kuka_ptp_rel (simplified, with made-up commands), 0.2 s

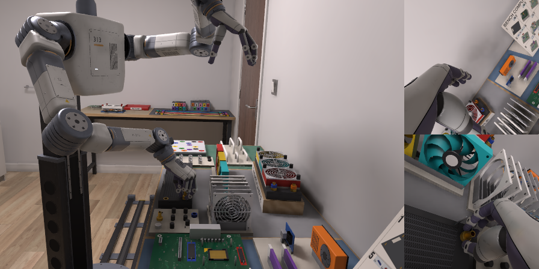R joints 41 23 -89 96 6 -68 80, 460 -5 847, 0 0 -100, 99 16 0, 11, tips 14 33 124, 24 61 125, 6 56 125, -10 40 60, -21 39 55. L joints 93 4 -68 76 52 -98 63, 622 -62 1315, 0 0 -100, -100 0 0, 96, tips 15 12 123, 21 -106 124, 4 -106 125, -13 -107 122, -28 -104 102. Torso joints 861. Base. Camera 888 -906 1299, -37 90 -22, 92 39 3

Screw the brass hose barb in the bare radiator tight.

R: PTP_REL {A1 -3.68, A2 -5.99, A3 4.38, A4 -3.86, A5 -3.22, A6 -13.95, A7 12.92}
R: GRIP(0.0)
R: SET_thumb({thumb_x 0.7, thumb_y 4.9, thumb_z -1.9})
R: SET_index({index_x 0.0, index_y -2.2, index_z -1.1})
R: SET_ring({ring_x 0.0, ring_y 0.9, ring_z -1.7})
R: SET_little({little_x -0.3, little_y 1.2, little_z -0.6})
L: PTP_REL {A1 -0.03, A2 -0.10, A3 -0.05, A4 -0.18, A5 -0.04, A6 0.09, A7 -0.05}
